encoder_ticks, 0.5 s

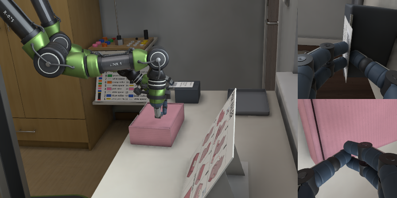R joints -4 25 68 -6 -98 -76, 614 -120 849, 5 55 -84, 20 81 55, 0, tips 0 -4 144, 12 4 147, -12 4 146. L joints 23 8 60 43 -35 -62, 651 338 796, 98 -17 -9, -9 1 -100, 0, tips 0 10 145, 12 -7 147, -12 -7 147. Torso joints 679. Base. Camera 661 -1362 1390, -7 93 -36, 100 4 -8
2005,2332,2818,1984,929,1186,0,0,-4,144,12,4,147,-12,4,146,2314,2135,2725,2536,1650,1340,0,0,10,145,12,-7,147,-12,-7,147,679,0,0,2048

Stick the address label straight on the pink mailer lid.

2005,2330,2824,1984,927,1186,0,0,-3,144,12,3,145,-12,3,145,2333,2084,2828,2467,1586,1401,0,0,-12,133,12,12,137,-12,13,137,679,0,0,2048
